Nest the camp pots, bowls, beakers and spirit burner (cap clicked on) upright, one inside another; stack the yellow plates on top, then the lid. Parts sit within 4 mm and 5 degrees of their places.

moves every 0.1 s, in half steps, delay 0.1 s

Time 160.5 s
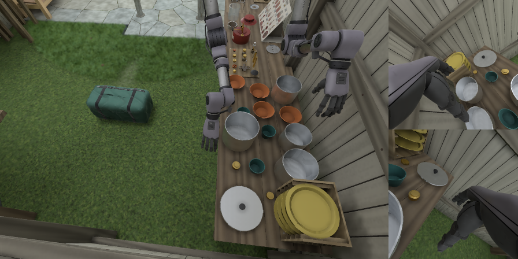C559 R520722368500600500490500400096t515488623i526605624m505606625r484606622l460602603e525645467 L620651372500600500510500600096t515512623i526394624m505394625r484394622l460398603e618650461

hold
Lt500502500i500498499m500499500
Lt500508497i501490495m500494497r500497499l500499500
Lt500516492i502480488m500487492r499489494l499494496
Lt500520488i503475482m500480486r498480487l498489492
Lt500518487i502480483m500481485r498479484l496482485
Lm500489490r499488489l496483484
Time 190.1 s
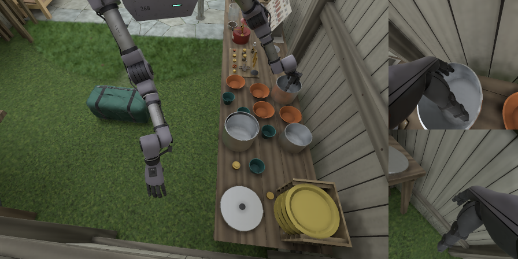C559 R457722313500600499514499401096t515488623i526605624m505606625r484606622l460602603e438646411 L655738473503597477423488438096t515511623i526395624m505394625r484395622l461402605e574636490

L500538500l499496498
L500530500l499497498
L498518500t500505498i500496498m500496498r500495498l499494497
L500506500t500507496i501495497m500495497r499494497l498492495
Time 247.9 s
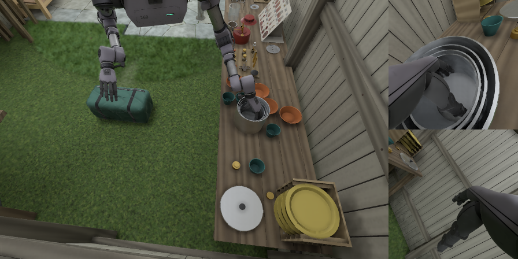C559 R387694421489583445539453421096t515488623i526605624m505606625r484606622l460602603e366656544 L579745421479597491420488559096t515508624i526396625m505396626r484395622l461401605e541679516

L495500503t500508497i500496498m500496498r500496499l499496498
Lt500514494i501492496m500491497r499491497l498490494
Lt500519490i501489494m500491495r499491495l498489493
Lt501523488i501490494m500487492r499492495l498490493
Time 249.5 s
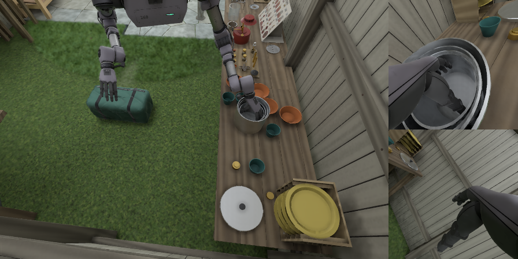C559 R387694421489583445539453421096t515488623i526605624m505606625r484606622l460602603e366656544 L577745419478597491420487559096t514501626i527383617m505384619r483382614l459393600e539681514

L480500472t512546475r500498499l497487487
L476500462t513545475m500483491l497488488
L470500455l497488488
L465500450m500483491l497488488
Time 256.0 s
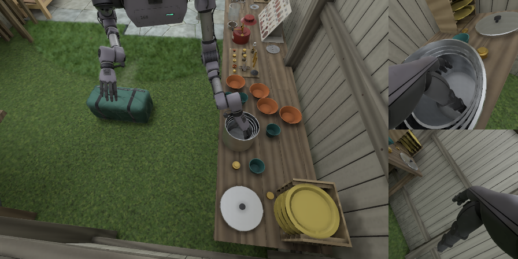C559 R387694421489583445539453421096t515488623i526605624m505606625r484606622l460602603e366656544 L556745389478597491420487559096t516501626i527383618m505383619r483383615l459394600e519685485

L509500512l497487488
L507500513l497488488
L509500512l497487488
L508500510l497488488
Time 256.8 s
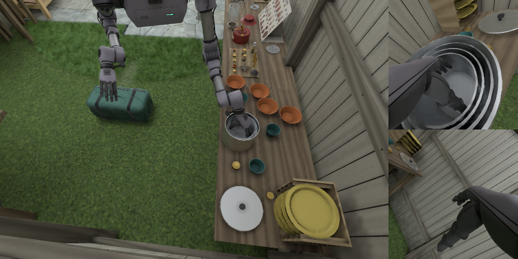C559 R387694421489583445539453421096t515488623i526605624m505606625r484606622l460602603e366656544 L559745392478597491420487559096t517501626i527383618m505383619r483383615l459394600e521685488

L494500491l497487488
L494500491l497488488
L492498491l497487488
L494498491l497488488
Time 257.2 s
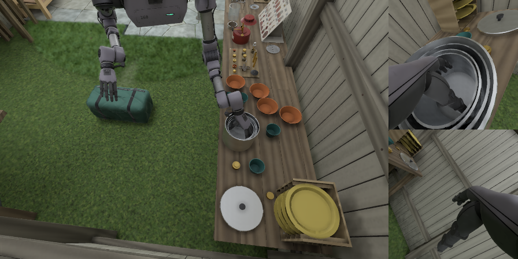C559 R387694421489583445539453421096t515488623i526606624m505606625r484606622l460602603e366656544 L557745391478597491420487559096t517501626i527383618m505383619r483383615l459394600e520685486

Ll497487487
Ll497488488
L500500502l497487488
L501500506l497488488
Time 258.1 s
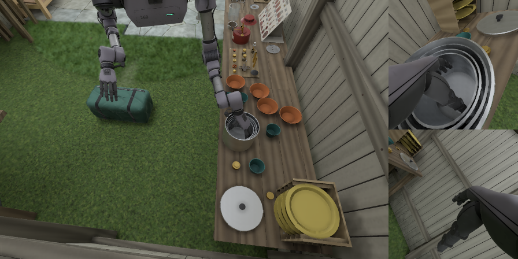C559 R387694421489583445539453421096t515488623i526605624m505606625r484606622l460602603e366656544 L557745391478597491420487559096t517500626i527383618m505382619r483383615l459394600e520685486

Ll497488488
Ll497487488
Lm500477486l497488488
Ll497487488
Ll497488488
Ll497487488
Ll497488488
Ll497487488
Ll497488488
Ll497487488
Ll497488488
Ll497487488
Ll497488488
Ll497487488
Lm500476486l497488488
Ll497487488
Ll497488488
Lm500477486l497487488
Ll497488488
Ll497487488
Ll497488488
Ll497487488
Ll497488488
Ll497487488
Ll497488488
Ll497487488
Ll497488488
Ll497487488
Ll497488488
Ll497487488
Ll497488488
Ll497487488
Ll497488488
Ll497487488
Ll497488488
Lm500478486l497487488
Ll497488488
Ll497487488
Ll497488488
Lm500477487l497487488
Lt510542478i499505503m500482492r500504503l498490490
L503502497t510544476i500503502m500481491r500502502
L505502495t510541479i499505503m500485495r500505503l497489489
L505502495m500486495l498490491
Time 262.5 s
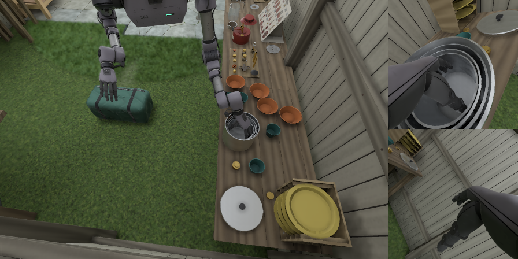C559 R387694421489583445539453421096t515488623i526605624m505606625r484606622l460602603e366656544 L558745391478597491420488559096t518502626i527386620m505383620r483385617l460395601e520685486

L503502497t509537483i499506503m500491498r501506503l498491492
L503502497m500492498l498490491
L503502497t508536483m500493499l498490491
Lt507535483m500494498r500501501l498489491
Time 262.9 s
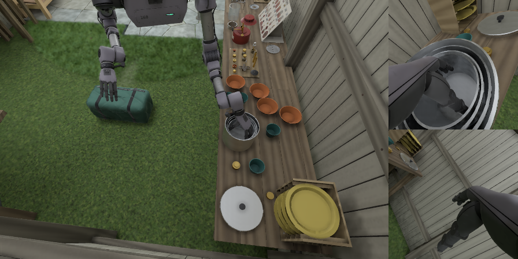C559 R387694421489583445539453421096t515488623i526605624m505606625r484606622l460602603e366656544 L559745390479597490420489559096t519505625i526392623m505384623r484391620l460397603e520685485

Lm500495498l498489491
Lt501515495i500501501m500503501l499496497
Lt498505498i500504502m500509501r500503501l500502501
Lt497501499m500510501r500505501l501503501
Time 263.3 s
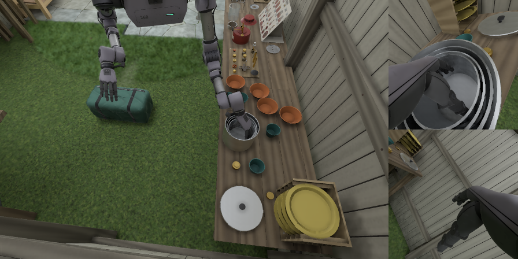C559 R387694421489583445539453421096t515488623i526605624m505606625r484606622l460602603e366656544 L559745390479597490420489559096t518508625i526392624m505388625r484392621l461399604e521685485

Li499505501m500508500
Lt498498501i500505501r500505500
Lt499492502i500503501m500502501
Lt500499500i500501500m500502500
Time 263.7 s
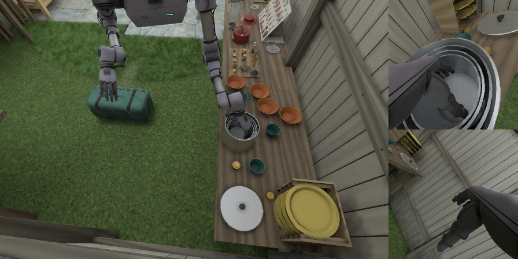C559 R387694421489583445539453421096t515488623i526605624m505606625r484606622l460602603e366656544 L559745390478597490420488559094t515507624i525399626m505398625r484398621l462405607e521685485

hold
Lm500501500
hold
hold
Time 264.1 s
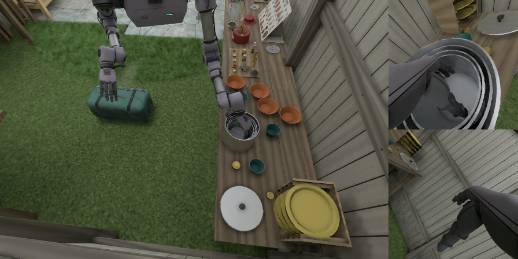C559 R387694421489583445539453421096t515488623i526605624m505606625r484606622l460602603e366656544 L559745390478597490420488559092t515507624i525400625m505399625r484399621l462405607e521685485

L500500498t500502500i500498500m500498500r500498500l499495498
Lt500501500i500499500m500499500r500499500l499496498
Lt500504499i500496499m500496500r500496500l499494497
Lt500506498i501494498m500493499r499493499l499493496
Lt500506498l499496498
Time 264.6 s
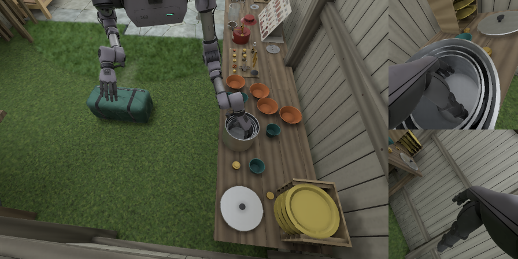C559 R387694421489583445539453421096t515488623i526606624m505606625r484606622l460602603e366656544 L559745389478597491420488559096t515510624i526395624m505395625r484395621l461400604e521685485

Lt500506498m500495499l499498499
Lt500507497m500496498l499497498
Lt500508497m500496498
Lt500509497m500495498l499496498
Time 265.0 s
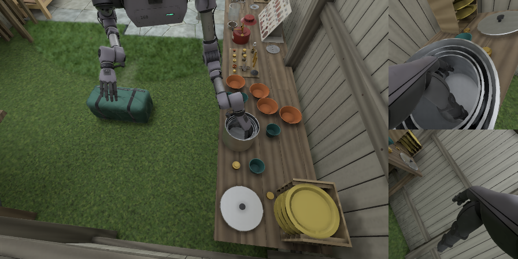C559 R387694421489583445539453421096t515488623i526606624m505606625r484606622l460602603e366656544 L559745390478597491420487559096t515510623i526393623m505394625r484391620l461399604e521685485

Lt501510497l499495497
L500500502t501511497m500494498l500499499
L501500504t501508498i500502501m500499500r500501501
Lt501503500i500504502m500504501r500505501l500501501
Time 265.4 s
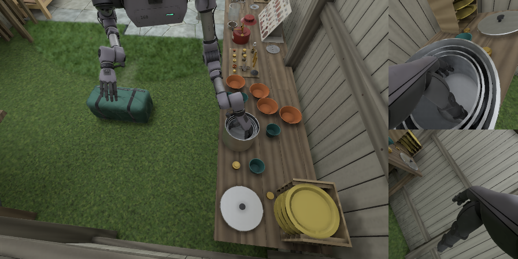C559 R387694421489583445539453421096t515488623i526606624m505606625r484606622l460602603e366656544 L559745390478597491420487559096t514509624i526393624m505393625r484391621l460399603e521685485

Lt501501500i499505502
Lt501500500i500504501m500505500r500504500
Lt500498501i500504501m500504500r500504500l500501501
Lt500491502i500503501m500501500l501502501
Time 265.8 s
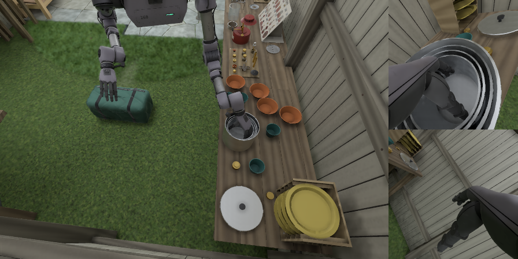C559 R387694421489583445539453421096t515488623i526605624m505606625r484606622l460602603e366656544 L559745390478597490420488559095t515509624i525399626m505399625r484398621l461400604e521685485

Lt500478503i499509502m500504501
Lt500501500i500500499m500501500
Lt500502500i500499500m500501500
Lt500496500i500502500m500503500
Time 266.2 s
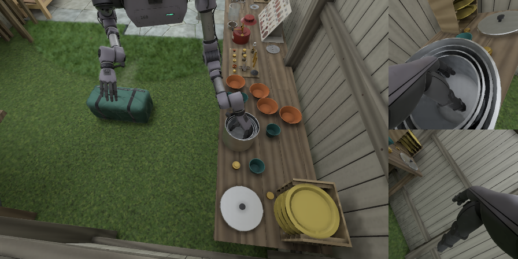C559 R387694421489583445539453421096t515488623i526605624m505606625r484606622l460602603e366656544 L559745390478597491420488559086t515502626i525401626m505401626r484399621l462404606e521685485

Lt500505499i500499500m500499500
L500498500i500498499
L500482500
L500462500
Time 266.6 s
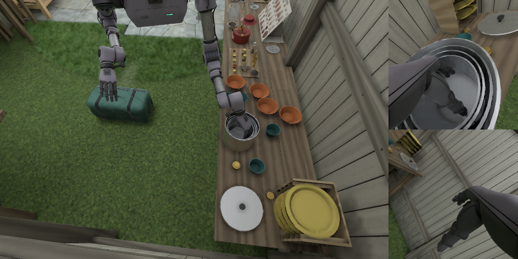C559 R387694421489583445539453421096t515488623i526606624m505606625r484606622l460602603e366656544 L559744390478597490420488559090t515506625i525401626m505400626r484399621l462404606e521685485

L500440500
L500426500
L500422500
L500426500
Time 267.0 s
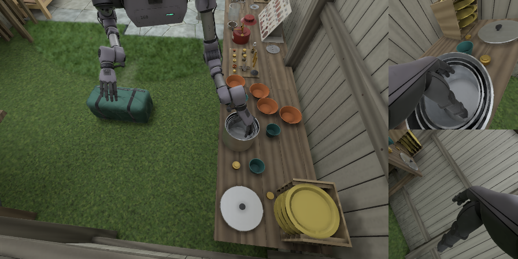C559 R387694421489583445539453421096t515488623i526605624m505606625r484606622l460602603e366656544 L559730390478597490420488559091t515507625i525400626m505400626r484399621l461403606e522685487

L500440500
L500456498
L500478498
hold
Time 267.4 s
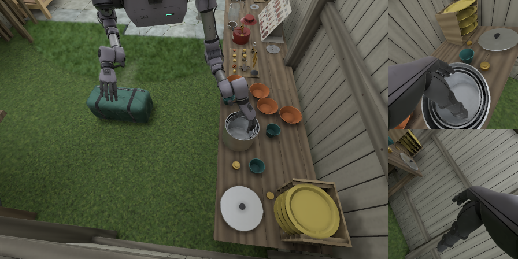C559 R387694421489583445539453421096t515488623i526605624m505606625r484606622l460602603e366656544 L559720390478597490420488559092t515507625i525400626m505400626r484399621l461403606e524685486

hold
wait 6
Lt500501500i500498500m500499500r501508501l500501500
Lt500503499i500496499m500497500r503530495l504519504
Lt500505499i500495499m500495500r504556470l510547494
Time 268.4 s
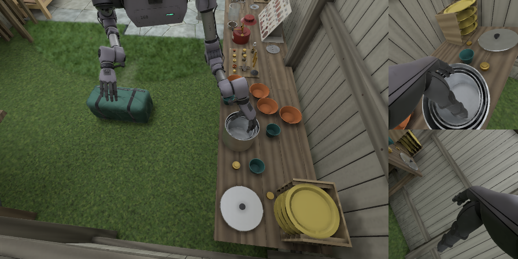C559 R387694421489583445539453421096t515488623i526605624m505606625r484606622l460602603e366656544 L559720390478597490420488559093t515507624i526398626m505399626r485405622l462406607e524685486

Lm500495500r503548451l511556467
Lr501525456l506535452
Ll502511464
Lr500501493l500499486
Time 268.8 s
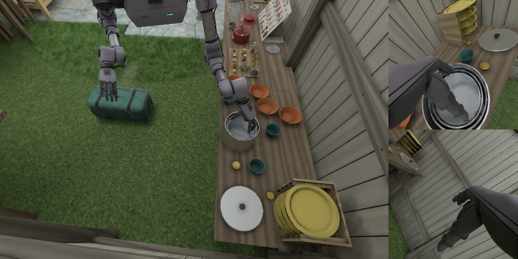C559 R387694421489583445539453421096t515488623i526605624m505606625r484606622l460602603e366656544 L559720390478597490420488559096t515512623i526394624m505394626r489460572l474464569e524685486

Lr500500495l500500496
Ll500499497
hold
L502500500t500495501i500504501m500501499
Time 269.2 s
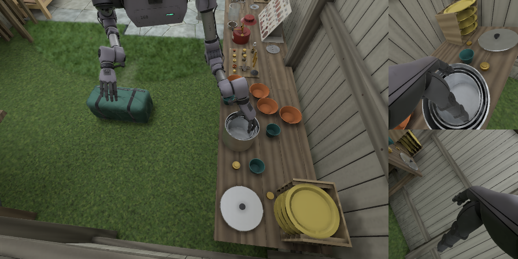C559 R387694421489583445539453421096t515488623i526605624m505606625r484606622l460602603e366656544 L559720390478597490420488559096t515512623i526394624m505394626r489460566l473463560e524685486

L518494508502496498500t500491501i499507501m500505499
L539484520503492495500t500489501i499509501m500508500
L567476535503486493500t500489500i499509500m500510500
L585474543504482491500t500490500i499510500m500510500
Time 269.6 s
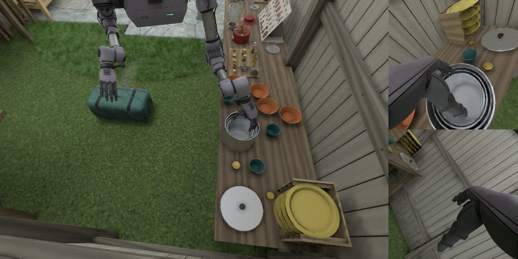C559 R387694421489583445539453421096t515488623i526605624m505606625r484606622l460602603e366656544 L564718393480598491418489555084t515501624i525404626m505400625r489460566l473463560e530684489

L592482548504482489500t500490500i499510500m500510500
L596492549504482489500t500489500i499510500m500510500
L597506551504480491500t500489500i499510500m500511500
L596516549504480491500t500489500i499511500m500511500
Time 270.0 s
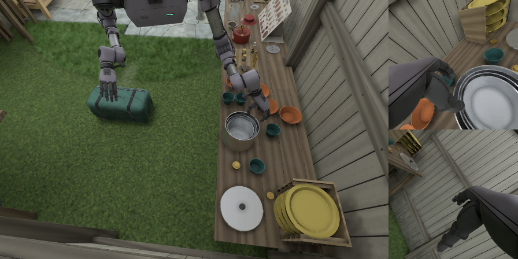C559 R387694421489583445539453421096t515488623i526605624m505606625r484606622l460602603e366656544 L585715403489599491410494543058t515488624i524417626m505414625r489460566l473463560e545679497

L592530546504480489500t500490500i499511500m500511500
L588542547506482491500t500491500i499511500m500511500
L588552547506482491500t500498500i499505500m500510500
L587554545504482489500t500497500i500504500m500505500
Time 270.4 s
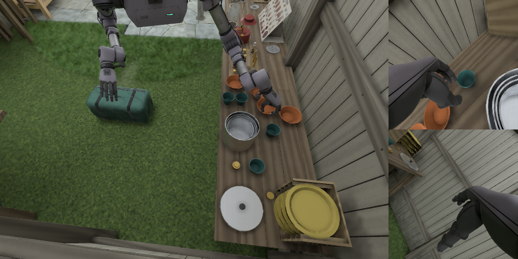C559 R387694421489583445539453421096t515488623i526605624m505606625r484606622l460602603e366656544 L604722413496600494405498530032t515476624i522430626m505428625r489460566l473463560e553675501

L585556543504482489500t500499500i500503500m500500499
L583554542504482491500t501491498i500506499m500502499r500500499l500500498
L583554542504482491500t500498500i500500499m500502501r500500501l500500499
L578552541502484489500t500496499i500501499m500502500r500500499
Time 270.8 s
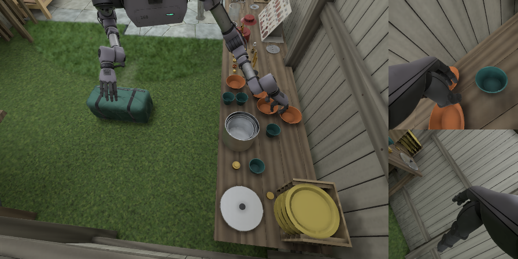C559 R387694421489583445539453421096t515488623i526605624m505606625r484606622l460602603e366656544 L622734422503600497402503518023t515472624i522435625m505432624r489460565l473463559e556673498

L560542532502488491500t500503501i500497501m500500501r500500501l500500501
L539528520503492493500
L522514510i500499500
L511508504500498498500
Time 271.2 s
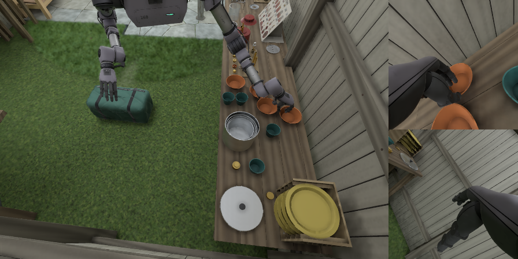C559 R387694421489583445539453421096t515488623i526606624m505606625r484606622l460602603e366656544 L634741429508600499401508510026t515473624i522433626m505432626r489460566l473463559e556672493

hold
hold
hold
hold
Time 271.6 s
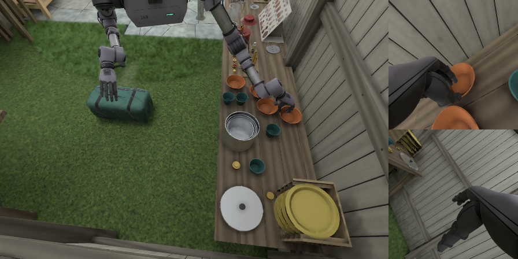C559 R387694421489583445539453421096t515488623i526605624m505606625r484606622l460602603e366656544 L635742429508600499401509509026t515474625i522433625m505432626r489460566l473463559e556672492

L500516502
L500532502
L500540500
L500540500
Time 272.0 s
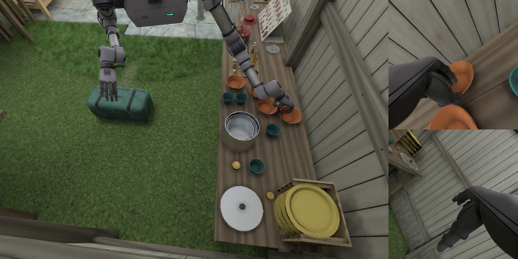C559 R387694421489583445539453421096t515488623i526606624m505606625r484606622l460602603e366656544 L635747429508600499401508510026t515474625i522433625m505432626r489460566l473463559e555672489

L500536500
L498532500
L498518498
L500506500
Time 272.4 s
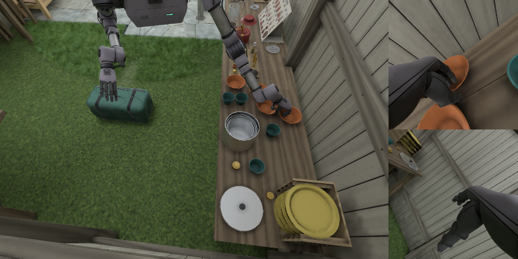C559 R387694421489583445539453421096t515488623i526606624m505606625r484606622l460602603e366656544 L635754429508600499401508509026t515474625i522433625m505432626r489460566l473463559e553672483

L502500500502500500500
Lt500497500m500503500
Lt500494500i500504501m500506500
Lm500506500
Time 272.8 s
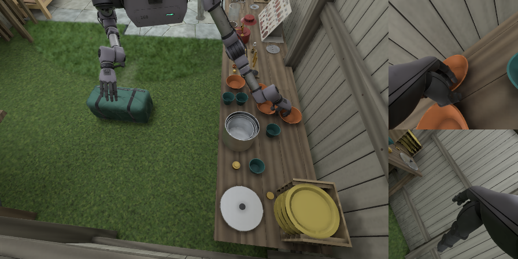C559 R387694421489583445539453421096t515488623i526606624m505606625r484606622l460602603e366656544 L635754429508600500401508510022t515471625i522434625m505435626r489460566l473463559e553672482

Lt500495500i500505500m500506500
Lt500495500i499507500m500506500
Lt500495500i499507500m500506500
Lt500495500i499507500m500506500
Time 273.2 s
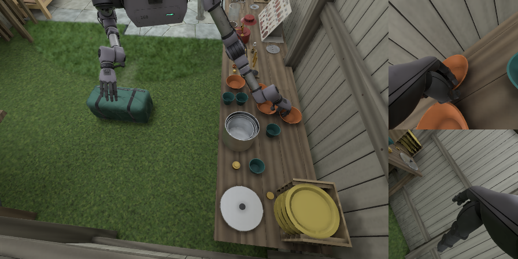C559 R387694421489583445539453421096t515488623i526605624m505606625r484606622l460602603e366656544 L635754429508600500401508510007t515465625i521442626m505443626r489460566l473463559e553672482

Lt500495500i499508499m500506499
Lt500496499i500503499m500503499
L498500502t501489496i500505498m500505497r500500498l500500498
Lt502482493i499507497m500507496r500500497
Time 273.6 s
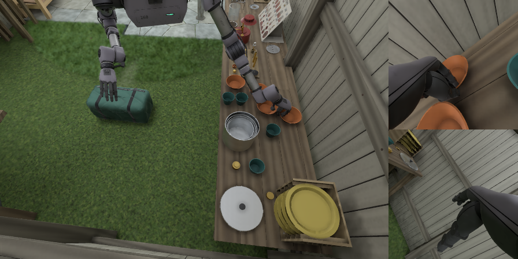C559 R387694421489583445539453421096t515488623i526605624m505606625r484606622l460602603e366656544 L635753429509600500401509510004t515463625i521445626m505445626r489460566l473463559e553672482

Lt502482493i499508496m500509495r500500497l500500497
Lt501484494r500500497
Lr500500497l500500498
L498500500r500500497l500500498
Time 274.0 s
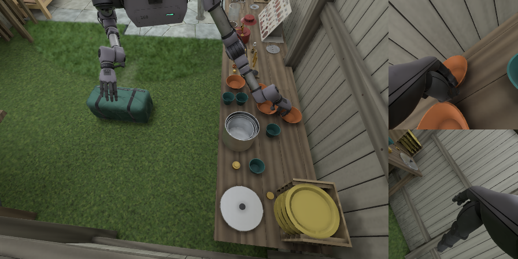C559 R387694421489583445539453421096t515488623i526605624m505606625r484606622l460602603e366656544 L635753429509600500401509510002t515462624i521445625m505445626r489460562l473463556e553672483

L500480500
L502456502r500499497l500499498
L502426502
L500408498t502487495i499509497r500499497l500499498
